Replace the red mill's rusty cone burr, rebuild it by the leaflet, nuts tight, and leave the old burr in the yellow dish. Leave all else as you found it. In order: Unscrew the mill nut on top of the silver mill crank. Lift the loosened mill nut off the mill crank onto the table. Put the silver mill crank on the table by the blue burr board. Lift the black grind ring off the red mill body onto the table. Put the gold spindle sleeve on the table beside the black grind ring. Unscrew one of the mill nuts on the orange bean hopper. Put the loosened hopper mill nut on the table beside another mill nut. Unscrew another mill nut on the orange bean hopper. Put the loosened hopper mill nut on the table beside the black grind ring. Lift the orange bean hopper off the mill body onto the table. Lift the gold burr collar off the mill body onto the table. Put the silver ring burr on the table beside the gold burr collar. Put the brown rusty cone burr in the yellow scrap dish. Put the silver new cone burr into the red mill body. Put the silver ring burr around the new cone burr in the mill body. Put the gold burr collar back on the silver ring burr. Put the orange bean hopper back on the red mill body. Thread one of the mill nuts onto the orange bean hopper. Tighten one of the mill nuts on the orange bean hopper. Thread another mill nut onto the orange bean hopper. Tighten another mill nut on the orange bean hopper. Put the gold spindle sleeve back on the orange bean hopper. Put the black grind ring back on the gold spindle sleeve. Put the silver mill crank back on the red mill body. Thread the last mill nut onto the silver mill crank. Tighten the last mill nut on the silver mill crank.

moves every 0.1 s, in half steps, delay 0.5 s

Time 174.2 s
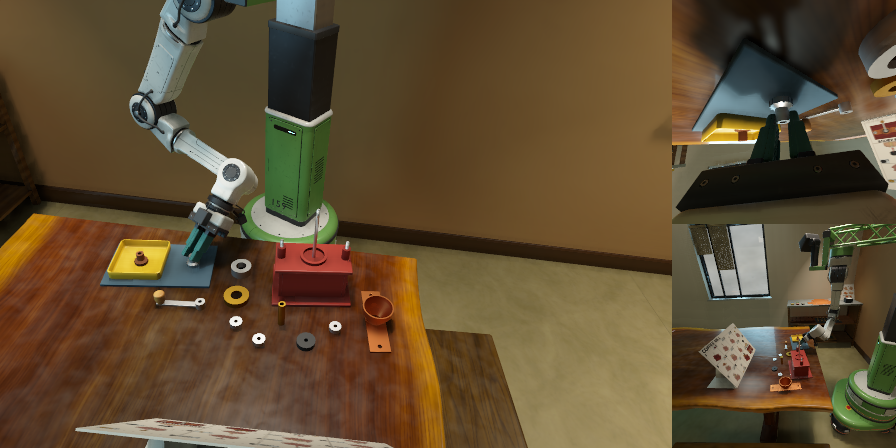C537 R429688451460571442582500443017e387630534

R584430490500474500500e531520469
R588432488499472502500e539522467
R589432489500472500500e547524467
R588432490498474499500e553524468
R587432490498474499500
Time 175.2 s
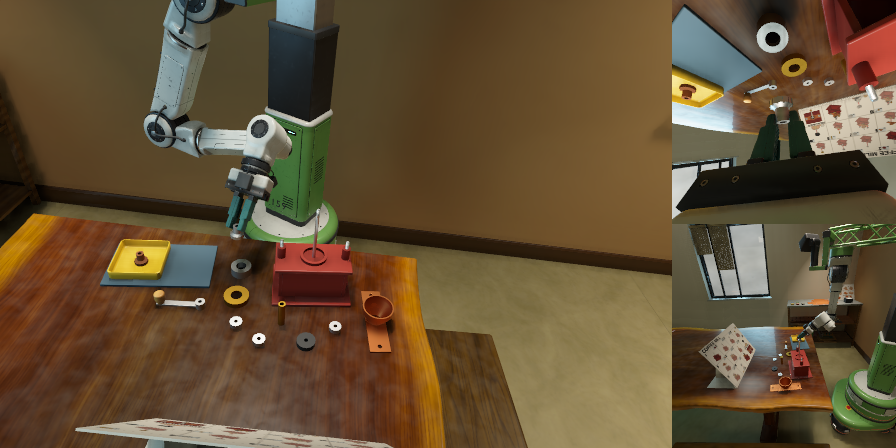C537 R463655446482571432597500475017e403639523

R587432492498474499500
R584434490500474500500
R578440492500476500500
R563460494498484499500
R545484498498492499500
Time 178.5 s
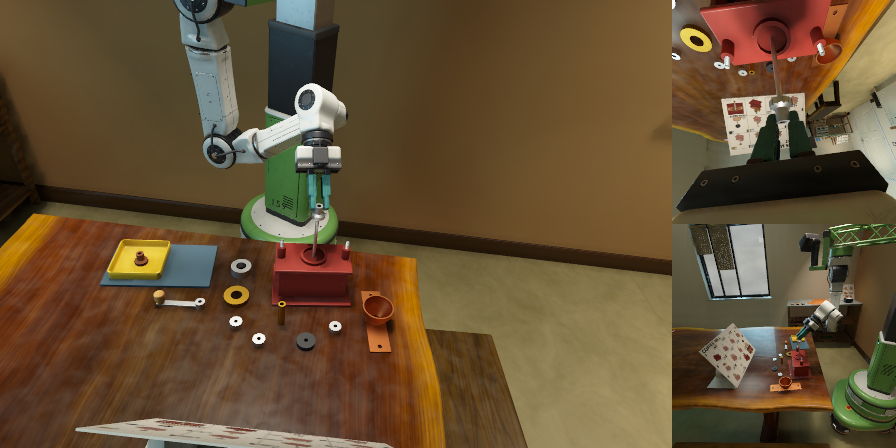C537 R505635442512571430599500517017e440643515

R500576500
R500566500
R500556500
R500538500
R500524500
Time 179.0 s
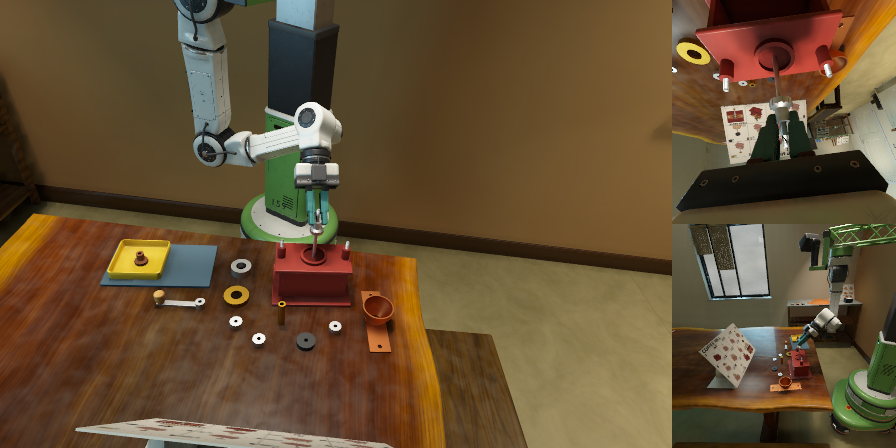C537 R505650442512571430599500517017e430644516

hold
hold
hold
R500500500500500500521
hold
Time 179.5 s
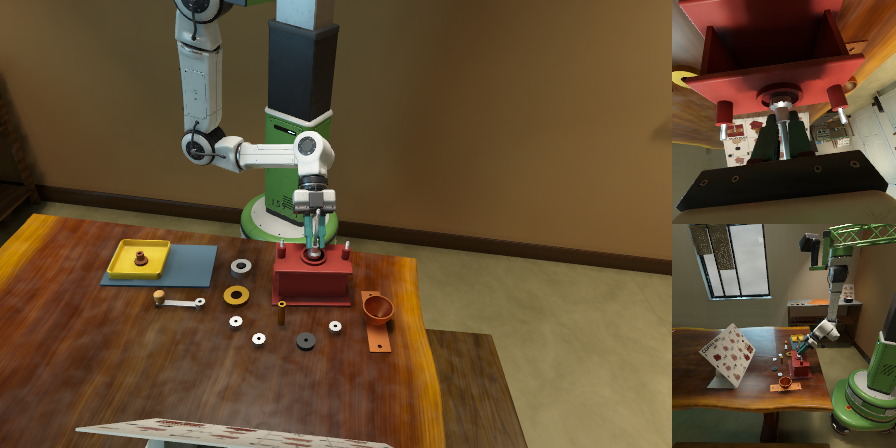C537 R505664442512571430599500517017e425643517

hold
hold
hold
hold
hold
hold
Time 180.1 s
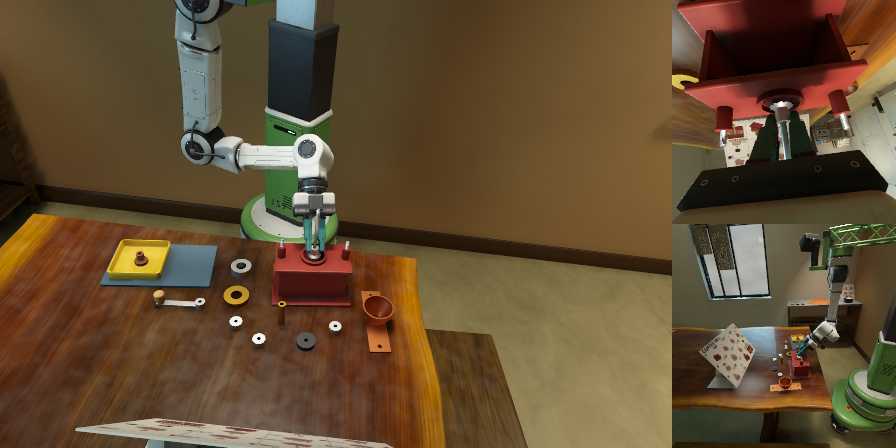C537 R505665442512571430599500517027e425643517

R496482519
R488464537500502500508
R468458544500504500500
R443468539500510500518
R416490521500514500500
R396510505500518500527e415482507
R386522495500520500500e407476509
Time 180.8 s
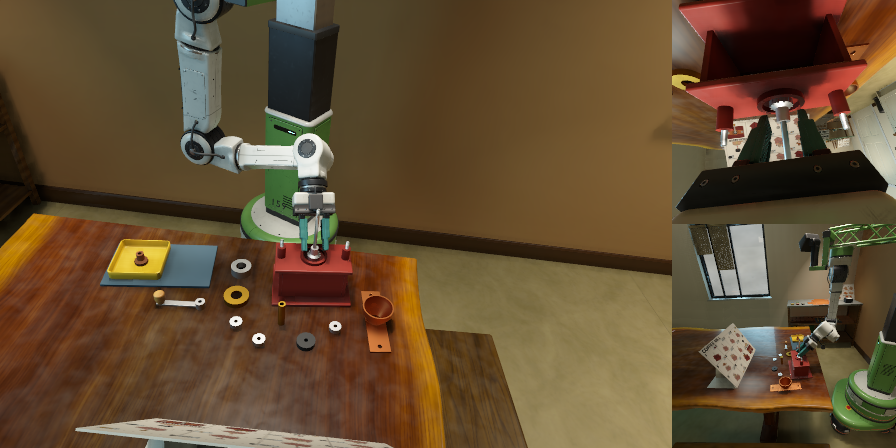C537 R505663444512571430599500517038e424643517

R387528493500520500528e410472516
R394544492500520500500e418468522
R404560494499520502500e432470523
R429574496499518502500e459478520
R454580499500516500500e483490513
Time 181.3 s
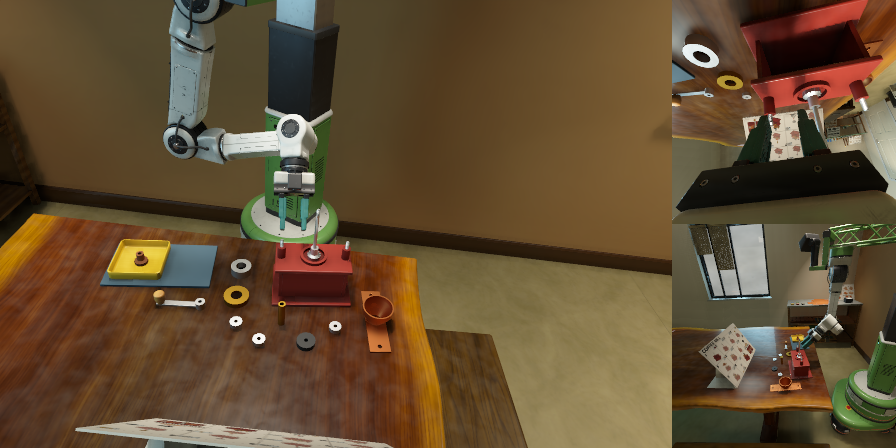C537 R485659450504571429600500506038e405640520

R478566499e497498505
R491546500502504501500e502500501
R499522502e503500499
R502506501500500500500e502500501
hold
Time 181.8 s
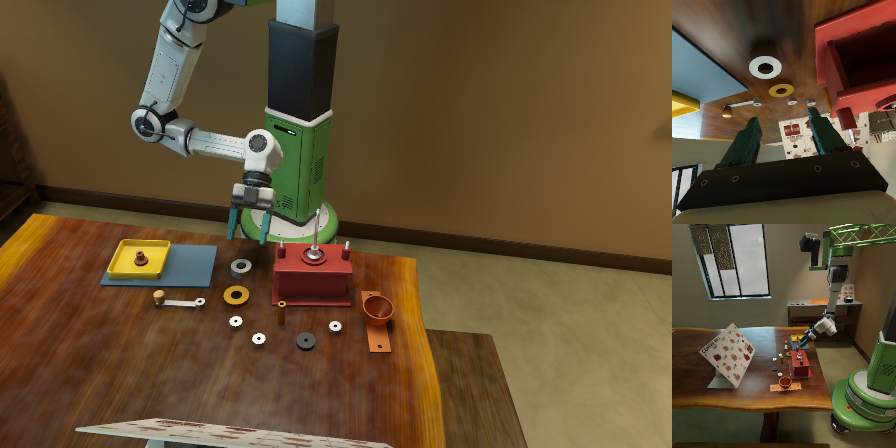C537 R462674449492570429599500489066e391633525

hold
hold
R500516500
R500534500
R499538502
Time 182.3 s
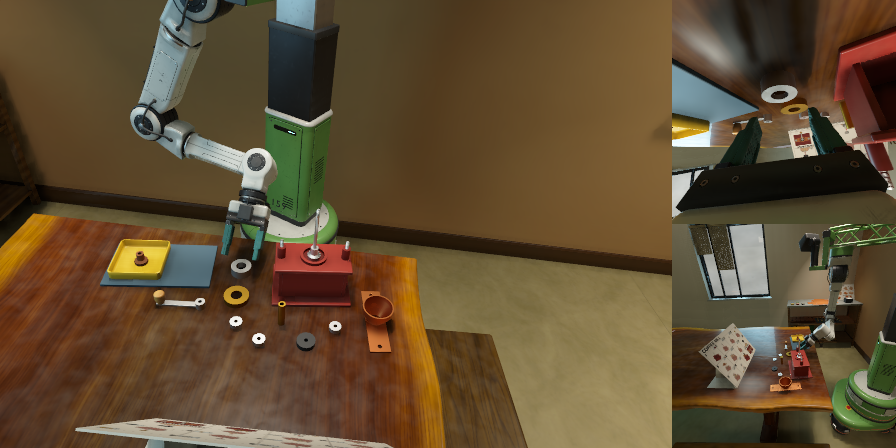C537 R460682449490571430599500486066e391634525

R501534503500500500477
R502524501
R500514500e499502493
R500504500
hold
